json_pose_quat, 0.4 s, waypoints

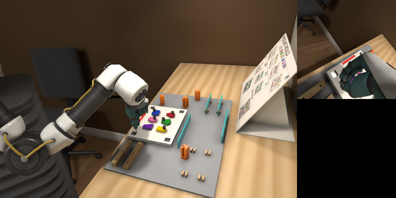R 432 -227 91, 0 1 -100, 39 92 0, 1, tips 15 39 124, 25 55 126, 5 55 125, -10 41 57, -22 42 51. Base. Camera 222 -856 559, 35 80 -49, 89 -45 -10
{"arm": {"position": [0.432, -0.227, 0.091], "rotation": [0.002, -0.199, -0.980, -0.003], "gripper": 0.001, "thumb": [0.015, 0.039, 0.124], "index": [0.025, 0.055, 0.126], "middle": [0.005, 0.055, 0.125], "ring": [-0.010, 0.041, 0.057], "little": [-0.022, 0.042, 0.051]}, "base": [0.000, 0.000, 0.000]}

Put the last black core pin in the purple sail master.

{"arm": {"position": [0.490, -0.194, 0.080], "rotation": [0.001, -0.258, -0.966, -0.001], "gripper": 0.000, "thumb": [0.016, 0.053, 0.119], "index": [0.022, 0.047, 0.122], "middle": [0.006, 0.050, 0.122], "ring": [-0.011, 0.042, 0.057], "little": [-0.021, 0.042, 0.051]}}
